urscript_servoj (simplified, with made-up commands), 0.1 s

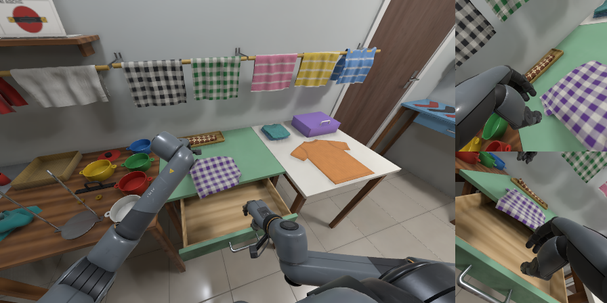R joints -17 70 -45 143 -25 -57 84, 375 -191 840, 23 3 -97, 97 2 23, 29, tips 16 24 124, 26 70 125, 6 69 125, -13 40 67. L joints 39 13 -36 94 7 -77 39, 658 -3 956, 18 -4 -98, -97 19 -18, 31, tips 17 -23 123, 26 -71 124, 6 -71 124, -13 -40 66. Torso joints 643. Base. Head -17 40. Camera 131 -26 1408, 73 -23 -64, -30 -95 0
right: servoj([-0.3042, 1.2246, -0.7820, 2.4917, -0.4383, -0.9999, 1.4658])
right: rq_move(178)
right: set_thumb([0.016, 0.024, 0.124])
right: set_index([0.026, 0.070, 0.125])
right: set_middle([0.006, 0.069, 0.125])
right: set_ring([-0.013, 0.040, 0.067])
left: servoj([0.6888, 0.2208, -0.6261, 1.6442, 0.1148, -1.3446, 0.6789])
left: rq_move(173)
left: set_thumb([0.017, -0.023, 0.123])
left: set_index([0.026, -0.071, 0.124])
left: set_middle([0.006, -0.071, 0.124])
left: set_ring([-0.013, -0.040, 0.066])
set_torso([0.643])
set_base([0.000, 0.000, 0.0000])
set_head([-0.3017, 0.6987])

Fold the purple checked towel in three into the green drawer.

right: servoj([-0.1769, 1.2720, -0.7282, 2.4743, -0.2030, -0.9900, 1.4042])
right: rq_move(175)
right: set_thumb([0.016, 0.023, 0.124])
right: set_index([0.025, 0.070, 0.125])
right: set_middle([0.006, 0.070, 0.125])
left: servoj([0.6918, 0.2115, -0.6306, 1.6181, 0.1054, -1.3509, 0.6956])
left: rq_move(171)
left: set_index([0.025, -0.070, 0.124])
left: set_middle([0.006, -0.070, 0.124])
